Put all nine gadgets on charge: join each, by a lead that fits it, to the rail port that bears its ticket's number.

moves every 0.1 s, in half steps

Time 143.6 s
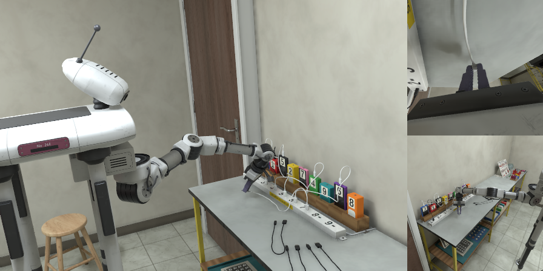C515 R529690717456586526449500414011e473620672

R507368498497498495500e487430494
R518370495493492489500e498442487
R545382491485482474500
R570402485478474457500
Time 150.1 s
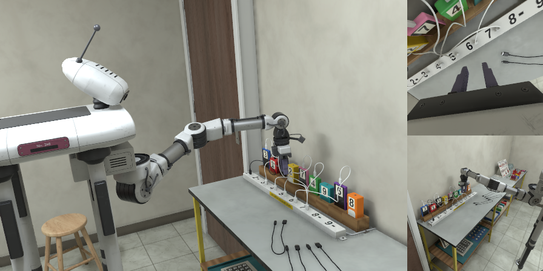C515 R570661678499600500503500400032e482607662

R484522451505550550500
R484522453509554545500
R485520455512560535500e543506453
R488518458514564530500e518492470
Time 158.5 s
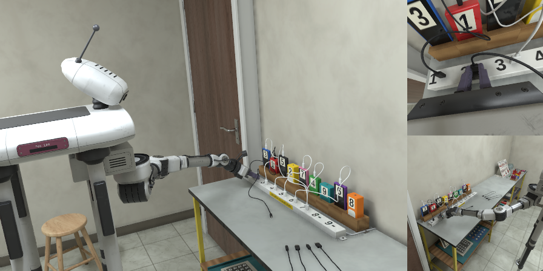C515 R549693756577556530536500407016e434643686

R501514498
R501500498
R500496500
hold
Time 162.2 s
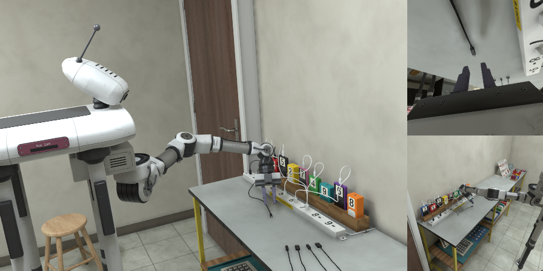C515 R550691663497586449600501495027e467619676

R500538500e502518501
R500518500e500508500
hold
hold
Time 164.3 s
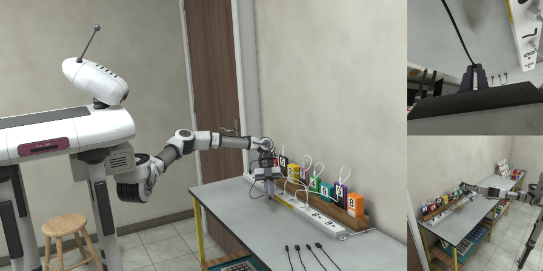C515 R551680663498587451600500494009e466615676

R518388535524518497500
R531402554539530496500
R539426567549536491500
R542446572552538488500
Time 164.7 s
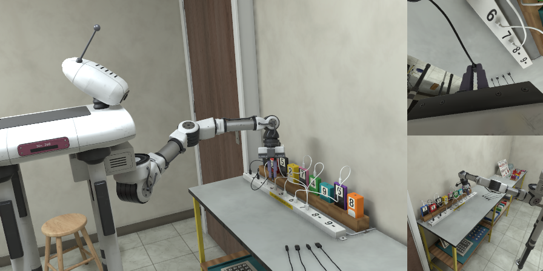C515 R557662675494597476597499474009e472605669

R542464577552540483500
R545472576551540479500
R544480577550540474500e490488505
R544484577549540472500e473500519
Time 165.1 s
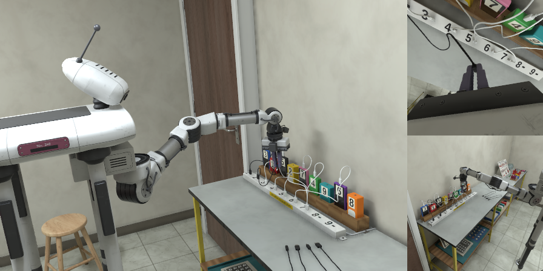C515 R566656690507599511586500448009e474600666

R544486577546540469500
R545490576545540466500e456508532
R545490576541540463500e445522539
R545492576538540460500e445528541
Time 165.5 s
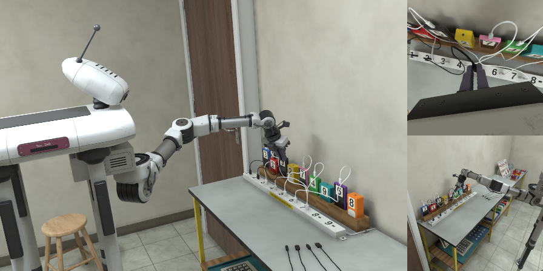C515 R575653705535588533568500427009e466602671

R547494576535540457500e445534539
R547496574532540454500e448546538
R546504574528540452500e455562536
R544512571524538453500e469576530
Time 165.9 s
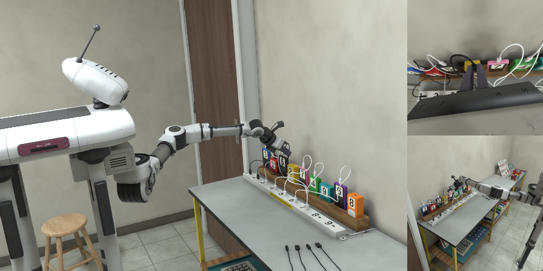C515 R584653720568564535545500411009e457611679

R537532554518528464500
R528548536509516478500
R518548516504506489500
R510536508501502496500
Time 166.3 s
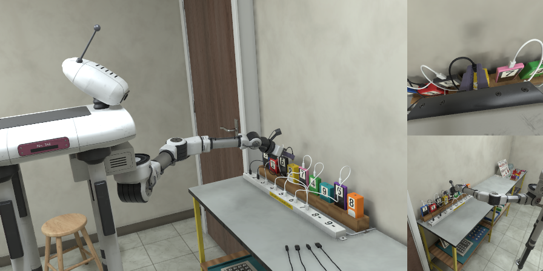C515 R589661726580551531536500407009e457624681

R504518501
hold
hold
R498506499
R498512499
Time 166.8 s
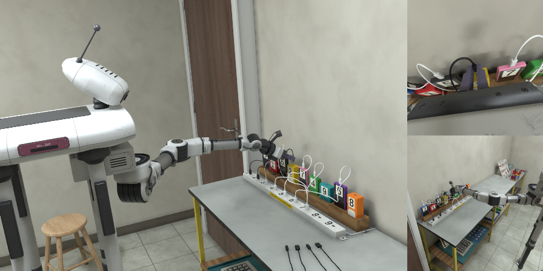C515 R590662726580551531535500407009e457626681

R500514500498500499500
R500512500
R500512500
R500514500
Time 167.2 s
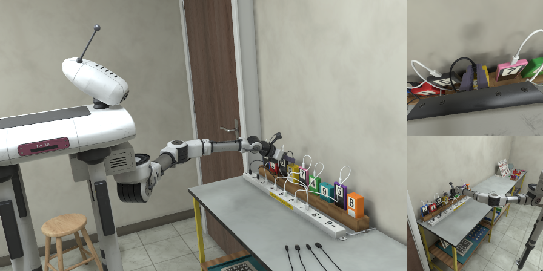C515 R589665726580551530535499406009e457627681

R500520500
R500524500
R500530500
R500534500e503508499
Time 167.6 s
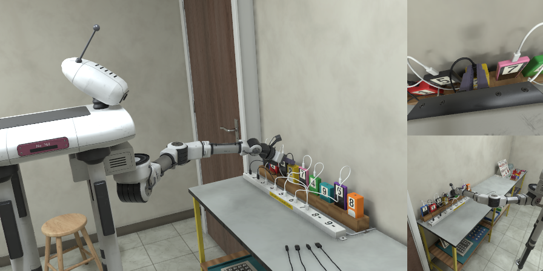C515 R590667726581550530535499406009e457629681

R500530500
R499528502
R500516500
R500502500
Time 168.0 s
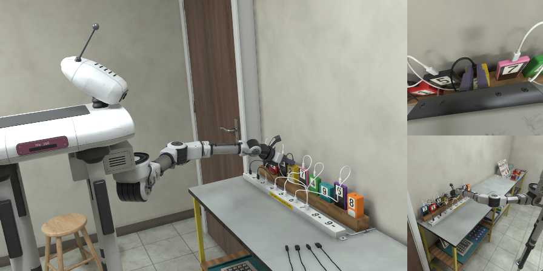C515 R589667726581549530535499406009e457629681

R500500500
hold
hold
R500500500500500500514
hold
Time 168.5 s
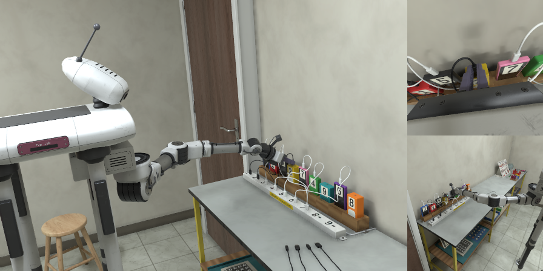C515 R589667726580551530535499406009e457628681

hold
hold
hold
hold
R498498499
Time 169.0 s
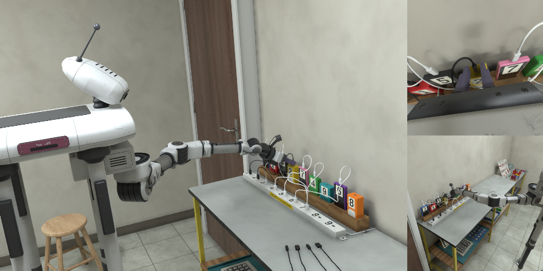C515 R589667726580551530535499407023e457628681

R487490496
R470480488501500503506
R445462476501502503500e439456518
R430452456498506506508e419446518
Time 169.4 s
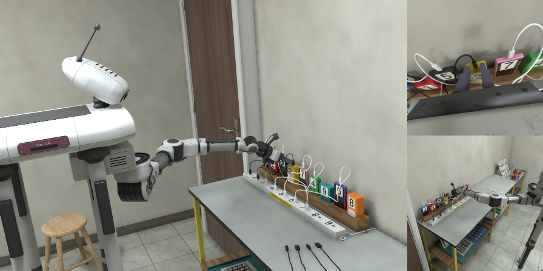C515 R584663724580552530535500406023e450624683

R436464425494520519500e438444509
R457482392491534535509
R481498372490546545500
R492506369493548548500
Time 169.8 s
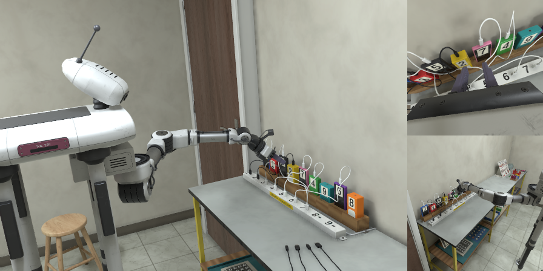C515 R574659705572568513517501401032e443615684

R500514370497550549500e561486480
R503516373501548549500e579478471
R505516373504548547500e590474462
R506518378508548547500e597478454
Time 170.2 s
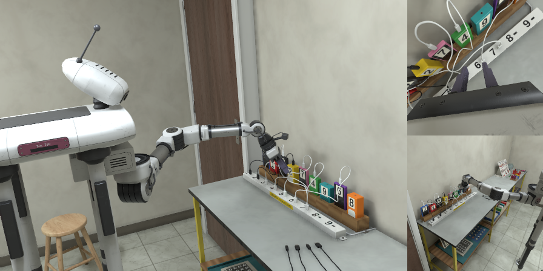C515 R574661680546588493483501401032e457611679

R507518380512548546500e603480443
R509520381517546545500e604486433
R511520382520546542500e607490423
R510520384524546542500e604492412
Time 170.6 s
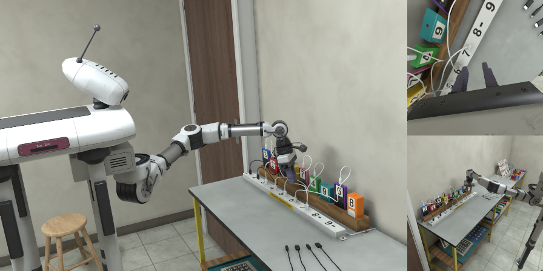C515 R576665656514599493452500412032e478608666

R510520384528546538500e601496402
R510522384530546537500e596502392
R510524384533546534500e585506387
R510526385536546531500e579510380
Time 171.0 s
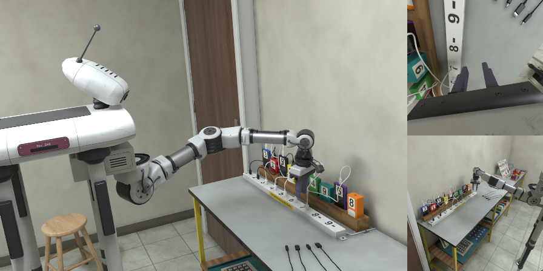C515 R578669633488598513426500433032e497608645

R512528386538546527500e570518375
R511530388539544523500e560522372
R510536390542544520500e548526371
R512540392543544518500
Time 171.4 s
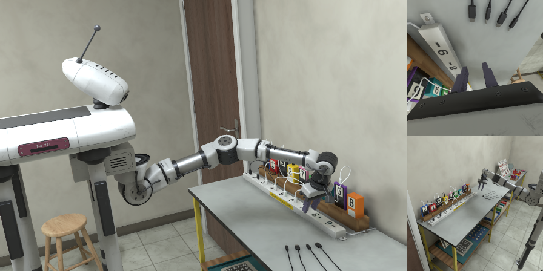C515 R580675613480590540411500455032e510612620

R511554403538540512500
R509568419531532508500
R505576453520520504500
R502574482
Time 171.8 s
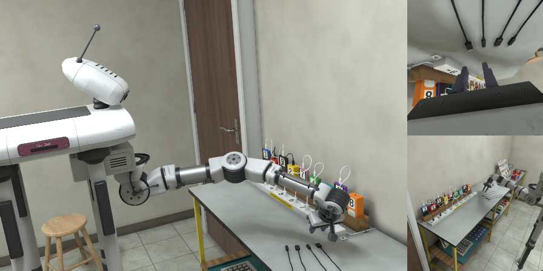C515 R583688594487574566402500481032e515623599

R501556503e501526490
R499536502e499512496
R500516500e500508500
Re499506504
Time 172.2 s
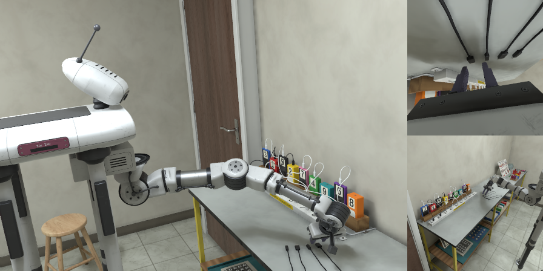C515 R583697594487574566402500481032e515628598

hold
hold
hold
R504504506500498500500
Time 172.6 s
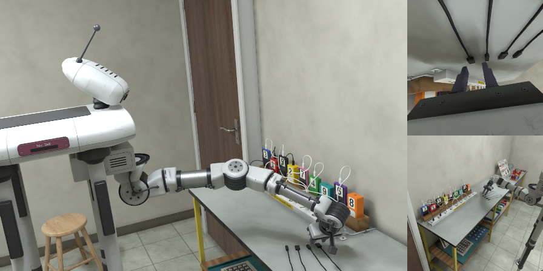C515 R583697594487574566402500481032e515628598

R510508509
R508512509500498500500
R503516503
R500522500
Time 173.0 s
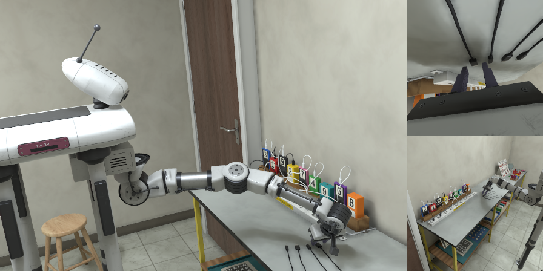C515 R584699596487574566402500480032e515630597

R500526500500500500468
R500518500
hold
hold
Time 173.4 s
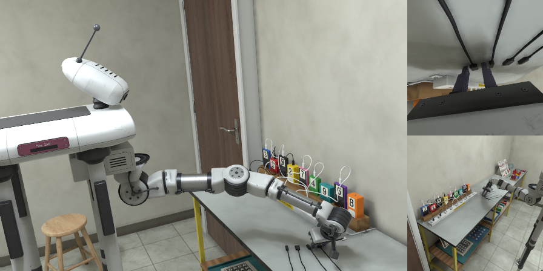C515 R584702596486574566402500480022e515633596

hold
hold
R502500501
R502486501
R502464501
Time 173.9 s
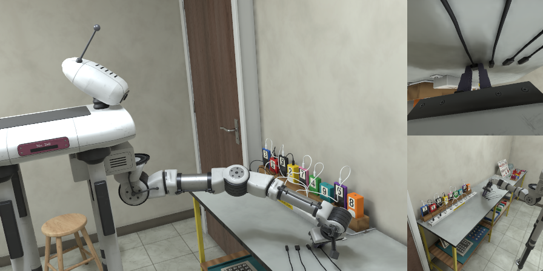C515 R584701596486574566402500480016e515632596

R502426501494494498500e499454516
R505402504487484496500e497440516
R512414508473470491500
R518444510462456488500
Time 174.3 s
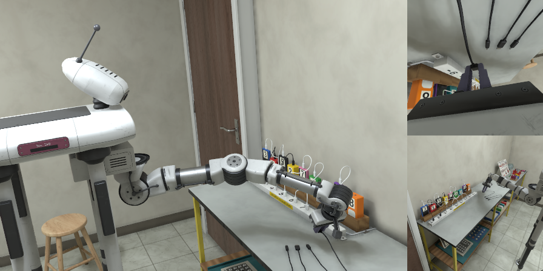C515 R585685596483580557405501470016e515623600

R521468513457450482500
R522478511459448478500
R523484512460448474500
R523488512461448471500
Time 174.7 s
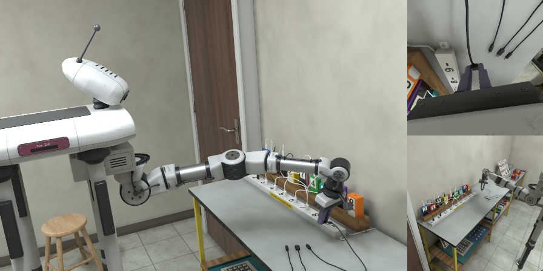C515 R589680598481595525421501438016e514621608

R523490512465448465500e478476606
R523490512469448465500e467476609
R523494512472448462500e461478607
R525494512476448458500
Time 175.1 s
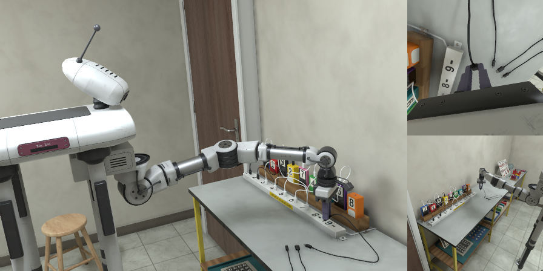C515 R594678601502600500449501414016e508616629

R525496512478448457500
R525496512483450455500
R525498514488450454500e456476564
R522498516492448453500e462466545
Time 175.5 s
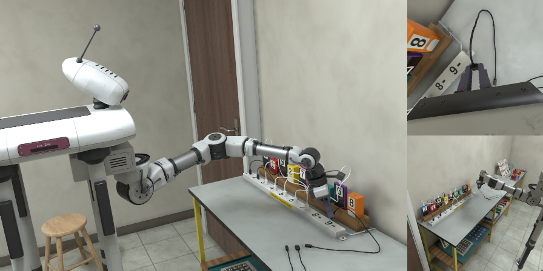C515 R599677604534594495483501402016e499613645

R524500518496448453500e474462523
R521504519501448452500
R520510523505448453500
R514518528507452458500
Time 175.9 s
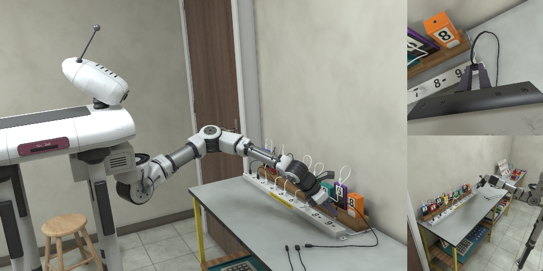C515 R603678608562578513519501402016e495607648

R506532533506466468500
R498546539504480482500
R493544534502490492500
R494532523e498514508
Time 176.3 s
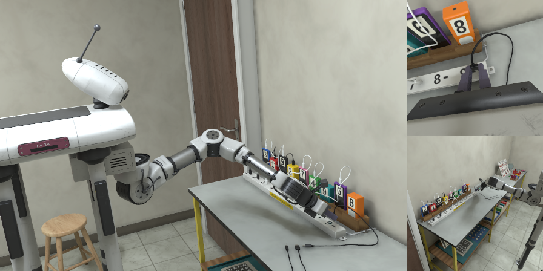C515 R603686615569567526535500406016e496612648

R497514510
R499504504
hold
hold
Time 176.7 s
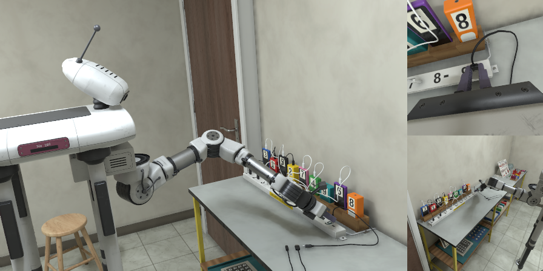C515 R603688616569567527536500407016e496612649

hold
hold
hold
hold
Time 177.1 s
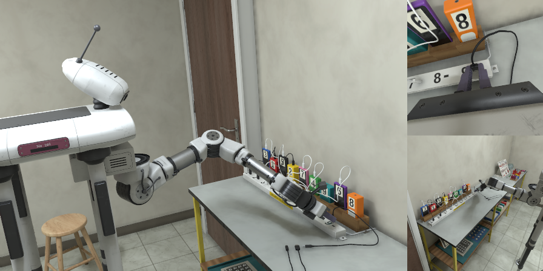C515 R603688616569567527536500407016e496612649

hold
hold
hold
hold
